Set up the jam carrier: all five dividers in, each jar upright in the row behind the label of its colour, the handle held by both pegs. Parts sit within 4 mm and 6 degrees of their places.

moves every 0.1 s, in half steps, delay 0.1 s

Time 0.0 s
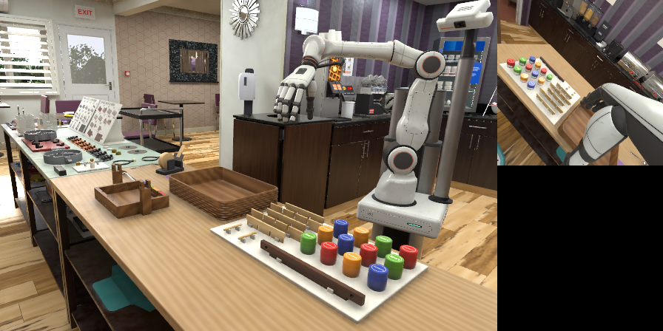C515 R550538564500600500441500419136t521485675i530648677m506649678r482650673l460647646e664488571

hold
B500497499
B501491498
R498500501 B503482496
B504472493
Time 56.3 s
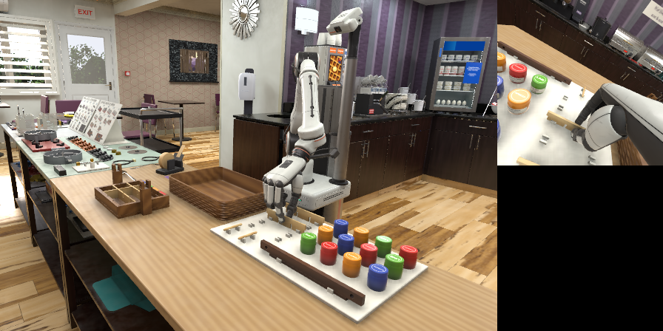C515 R532610499502599486419493442000t521552676i523580678m509562606r486557594l470555584e560490615

Rt500504500i500496500
Rt500504500i501495500
Rt501502499i501496499m500500499r500500499
Rt501508497i502491496m500500496r500500496l500501497
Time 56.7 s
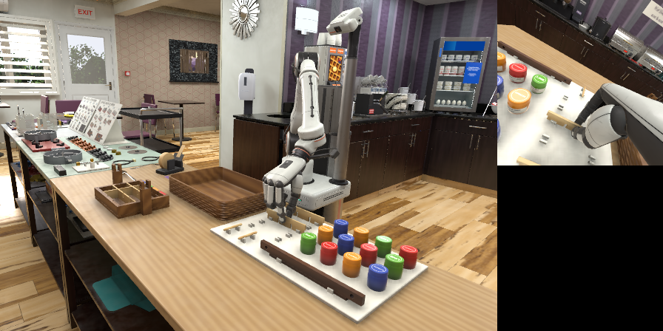C515 R532610499502599485419493442000t521554677i523577679m509562606r486557594l470555584e560490615

Rt501513495i502486494m500499495l501500496
R500494500t501514495m500500495r500500496l501501496
R500488500m500500495r500500496l501501496
R499478503m500500496r500500496
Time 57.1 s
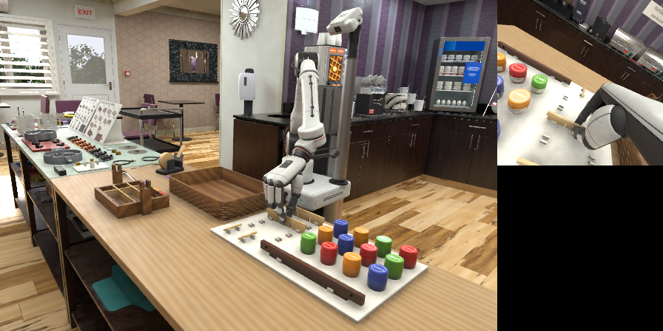C515 R533609498501599485419493442000t521555676i523576678m509562599r486557589l470557579e560490616

R499468503500502500500m500500496r500501496l500501497
R499460503m500500496r500501496l500501497
R500456500
R498464501m500500496r500501496l500501497
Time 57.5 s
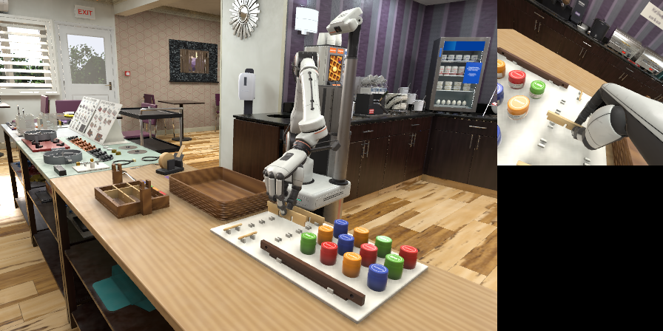C515 R532602499501599485418492443000t521555676i523576678m509562594r486558584l470558575e561489620

R499474503
R499486503m500501496r499501497l500501498
hold
Rm500501498r499502498
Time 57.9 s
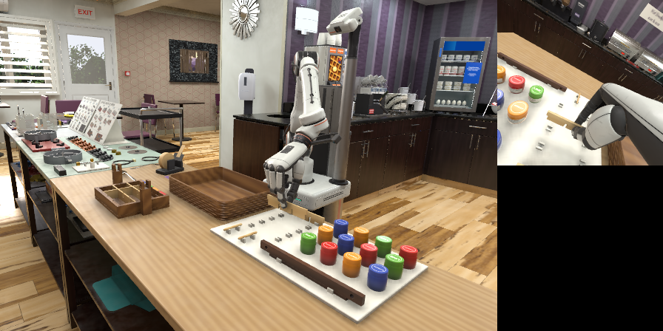C515 R532598499501599486419493442000t521555676i523576678m509563590r486559580l469559573e561489622

hold
R499496503
R497478502500502500500
R489454505500506500500
R466430514500514500500
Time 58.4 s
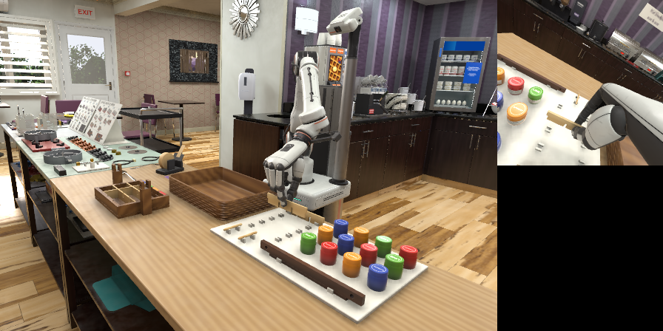C515 R531594499501599485417493444000t521555676i523576678m509564589r485560580l469559573e561488624

R438418524499522498500
R411424531501528497500
R392440538502532499500
R382460542503534501500
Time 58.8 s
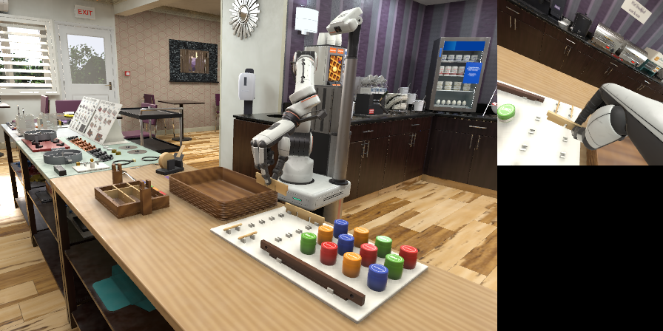C515 R514578505500599485408494461000t521556676i523576678m509564589r485560580l469559573e561488629

R375470544501538502500
R376482543501540502500
R373486545501544502500
R373492545501544502500
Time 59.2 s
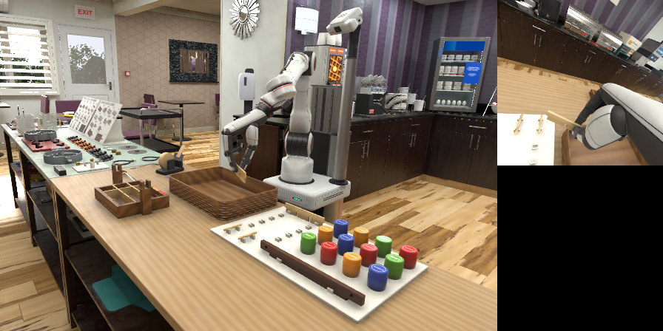C515 R487573514497599486401495490000t521556676i523576678m509564589r485560580l469559573e558488625

R375496544501546502500
R376500543502546503500
R376500543504546502500
R378500542503544501500
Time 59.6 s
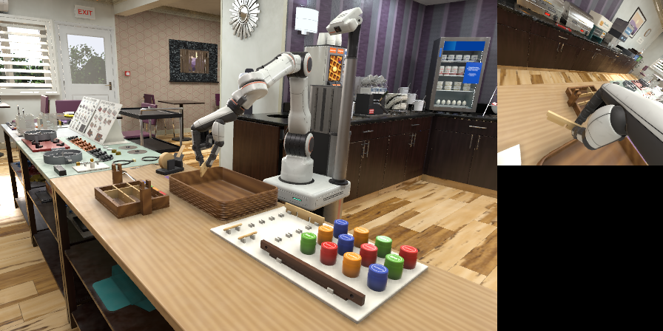C515 R460573523493599488403496523000t521556676i523576678m509564589r485560580l469559573e550491615

R375500544501544502500
R375502544502544503500
R373506545502544503500
R375512544501542502500
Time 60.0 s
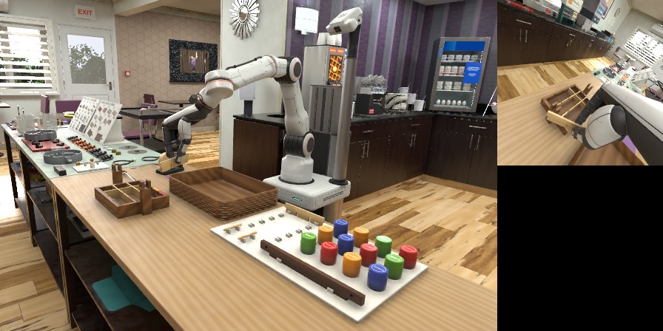C515 R433573532491599491415497553000t521556676i523576678m509564589r485560580l469559573e535498603

R373518545501540502500
R376528543501536502500
R382540542502532503500
R403558536501526502500
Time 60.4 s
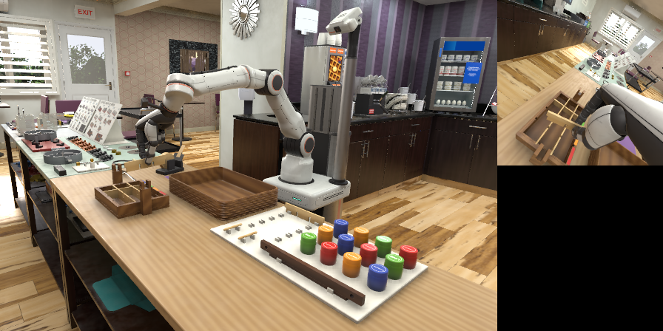C515 R406579541490599495433497574000t521556676i523576678m509564589r485560580l469559573e515513593

R425572527501522502500
R458574516500514504500
R483570506500508504500
R497550502
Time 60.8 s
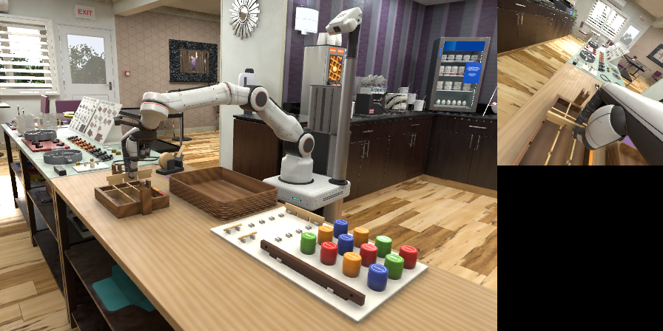C515 R395595545489599496443497582000t521556676i523576678m509564589r485560580l469559573e505525589

R501532502
R503514501
R503504501500500500500
hold
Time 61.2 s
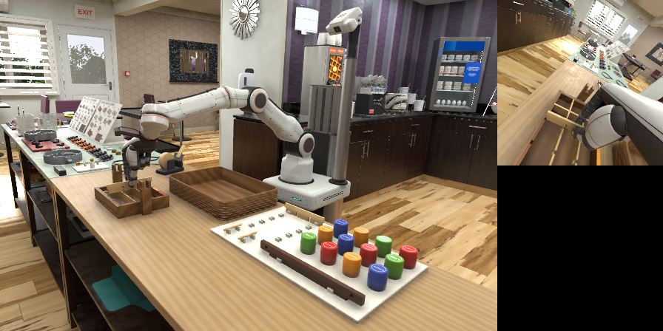C515 R395600545488599496443496582000t521556676i523576678m509564589r485560580l469559573e505526589

hold
hold
hold
R503498501
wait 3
R502500503501502502500
R502504503502502503500
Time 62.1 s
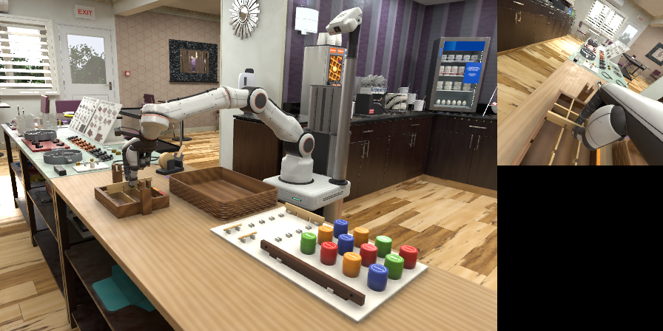C515 R395600545488599497443496582000t521556676i523576678m509564589r485560580l469559573e505526589

R503508501502502503500
R503508501
R503508501
R501508502t502513496r500501499
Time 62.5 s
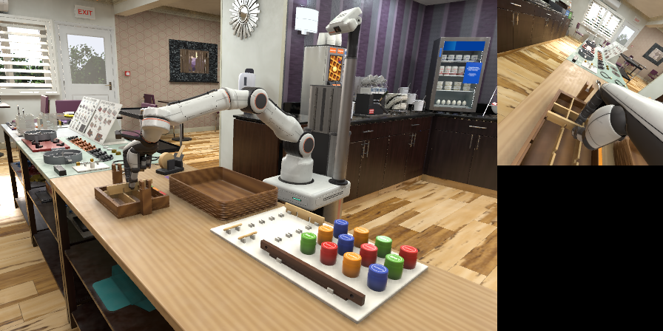C515 R395602545486599498444494583000t521556676i523576678m509564589r485560580l469559573e505526588

R501508502
R501508502
R501506502
R501506502
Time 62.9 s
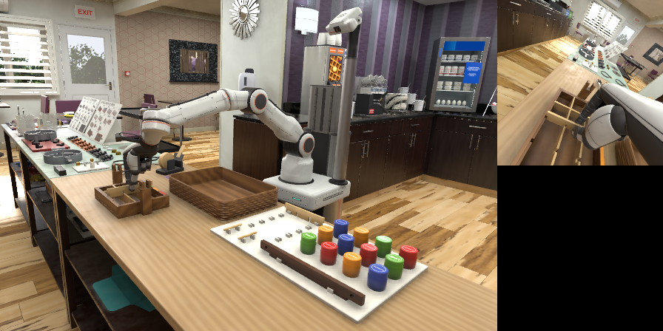C515 R395604545486599498444494583000t522555676i523576678m509564589r486561579l469559572e505527588

R501506502
hold
hold
hold
hold
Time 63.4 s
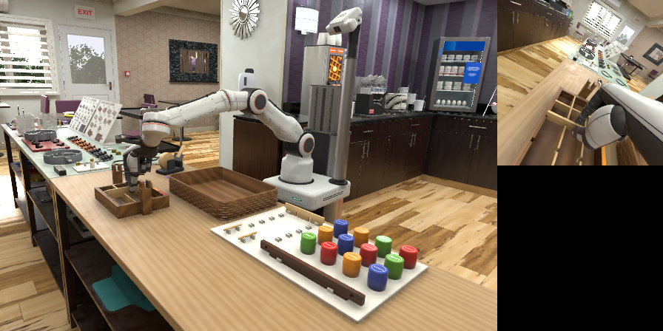C515 R395605545486599498444494583000t522555676i523576678m509564589r486561579l469559572e505527588

hold
R504498502
R504500502
R503504501
R501506502
R499504503
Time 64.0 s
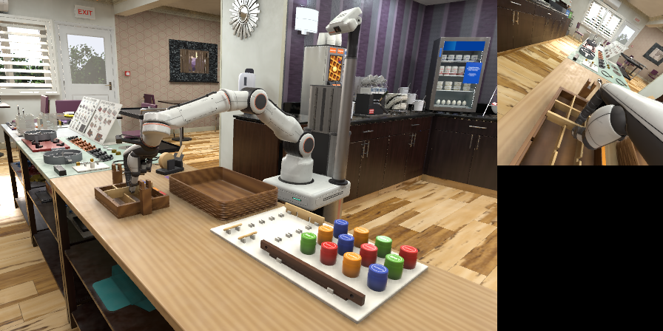C515 R395605545486599498444494583000t522555676i523576678m509564589r486561579l469559572e505527588

R499502503
R503500501
R507498500
R506498501
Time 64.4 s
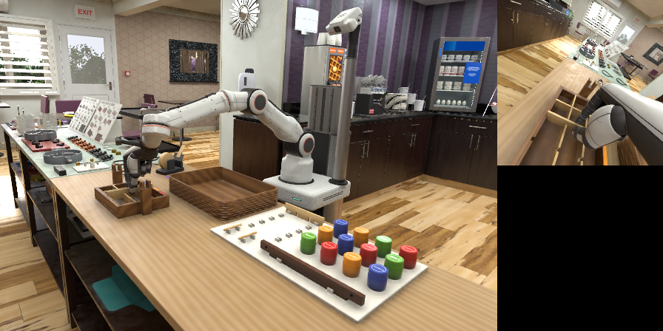C515 R395606545486599498444494583000t522556676i523576678m509564589r486561579l469559572e505527588

R501502502
hold
hold
R502500503
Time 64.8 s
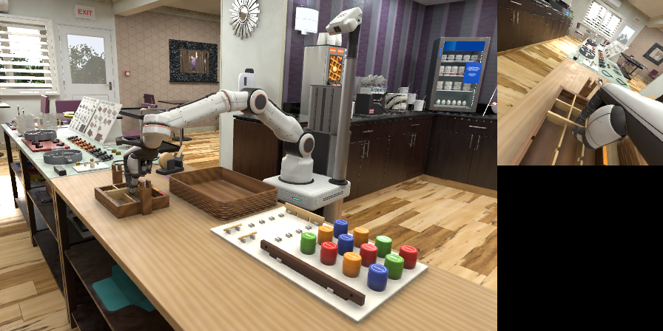C515 R395606545486599498444494583000t522556676i523576678m509564589r486561579l469559572e505527588

hold
hold
R501494502
R501490502
R501488502
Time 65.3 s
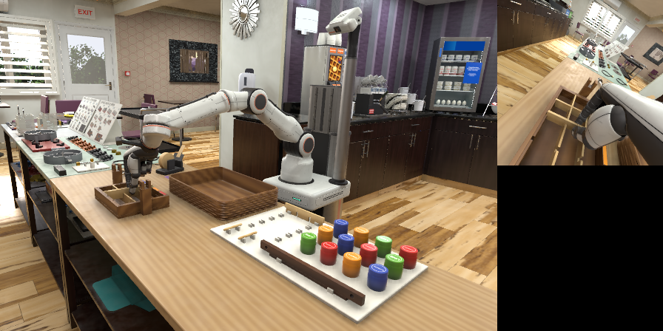C515 R395606545486599498444494583000t522555676i523576678m509564589r486561579l469559572e505527588

R501486502
hold
hold
hold
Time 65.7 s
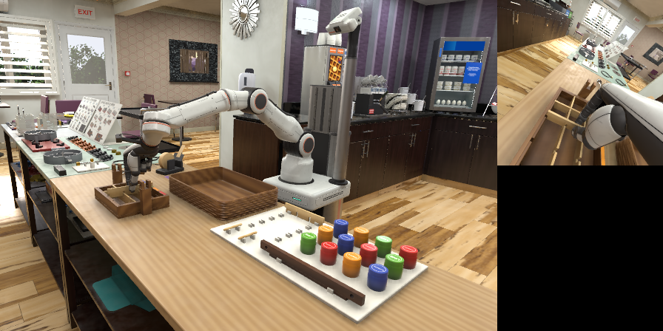C515 R395604545486599498444494583000t522555676i523576678m509564589r486561579l469559572e505527588

R501500502502500499500
R501502502505500497500
R500506500504500495500
R503506501502500496500
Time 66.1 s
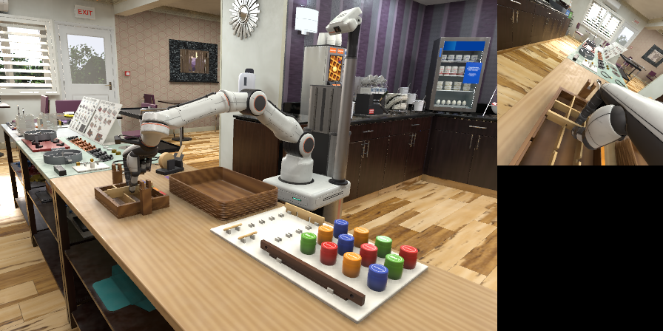C515 R395605545488599500444493583000t522555676i523576678m509564589r486561579l469559572e504529587

R503506501
R503502498
R502502499
R500500504
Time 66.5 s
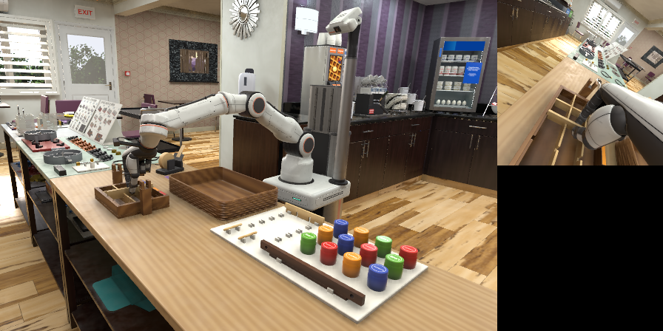C515 R395606545489599501444493583000t522556676i523576678m509564589r486561579l469559572e503530586

R500502507
R500502504
hold
R504500502
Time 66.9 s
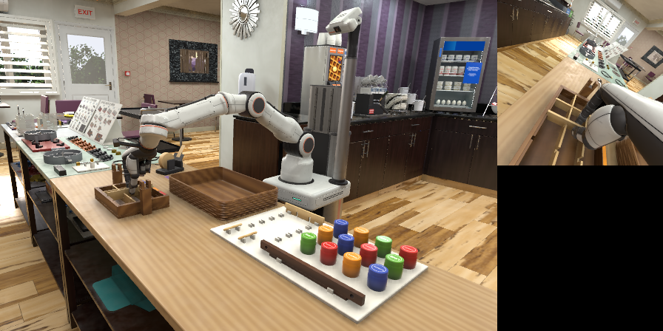C515 R395606545489599501444493582000t522555676i523576678m509564589r486561579l469559572e503530586

hold
hold
hold
R501504502
R501508502
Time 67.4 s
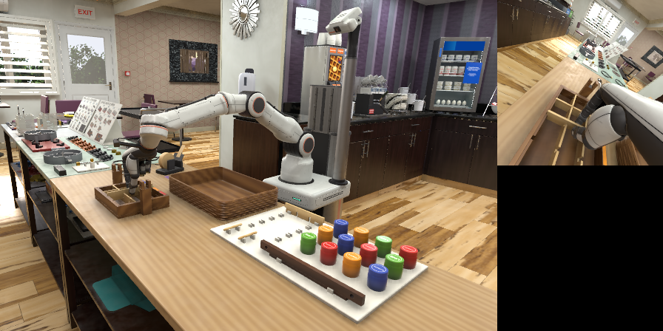C515 R395607545489599501444493582000t522555676i523576678m509564589r486561579l469559572e503530586

R502510503
R504510502
R504514502
R501498502
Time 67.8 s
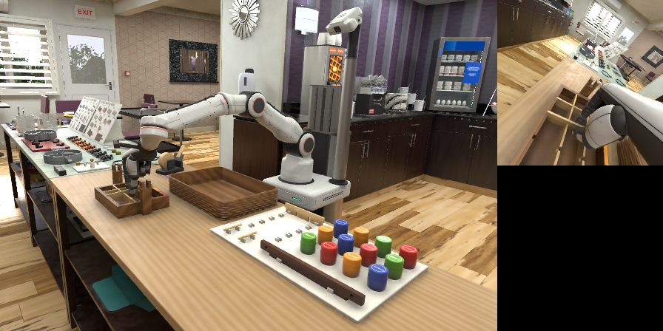C515 R395608545488599500444493582000t522556676i523576678m509564589r486561579l469559572e503530586

hold
hold
hold
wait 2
R504498502499500503500
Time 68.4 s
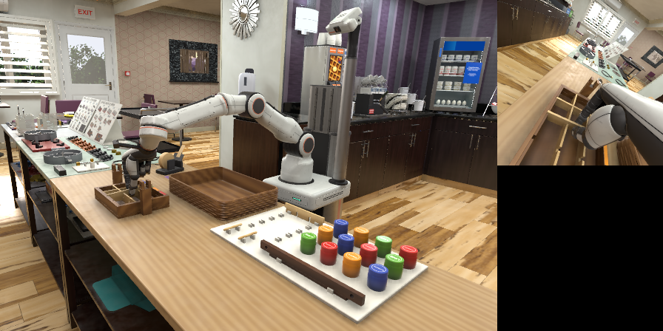C515 R395607545489599501444493583000t522555676i523576678m509564589r486561579l469559572e503531586

R505502504497498507500
R505506504495498510500
R505508504
R504510502
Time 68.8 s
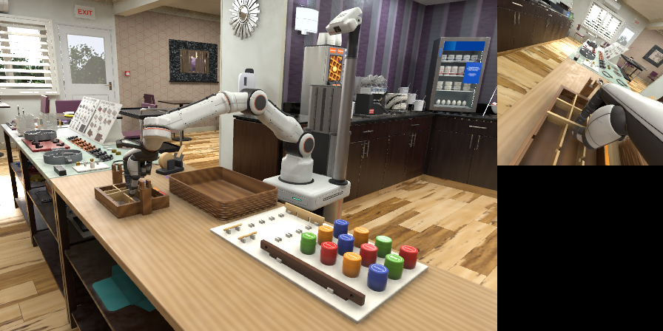C515 R395608545483599498443492582000t522555676i523576678m509564589r486561579l469559572e506526588

R501498502500500500500
hold
hold
hold
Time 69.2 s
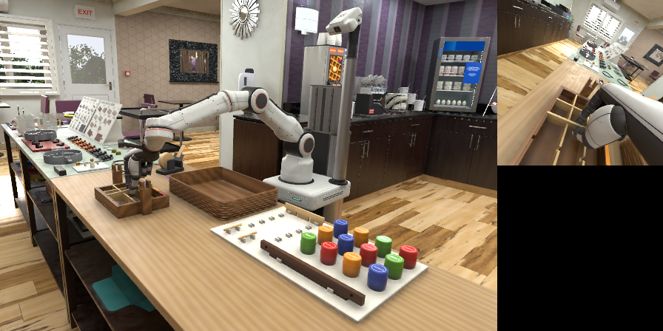C515 R395608545483599498443492582000t522555676i523576678m509564589r486561579l469559572e506526588

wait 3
R504494502
R504490502
R501488502
R501486502
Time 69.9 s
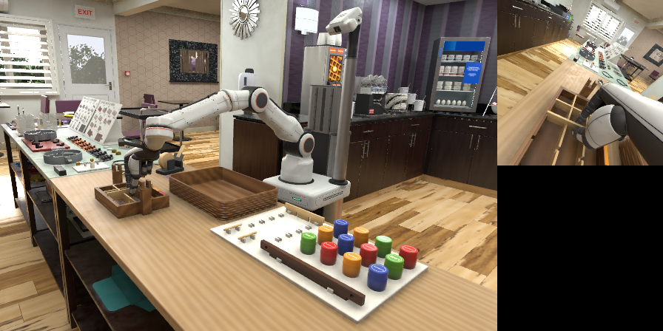C515 R395606545483599498443492582000t522555676i523576678m509564589r486561579l469559572e506525588

R501486502
R501486502500500500500
hold
hold
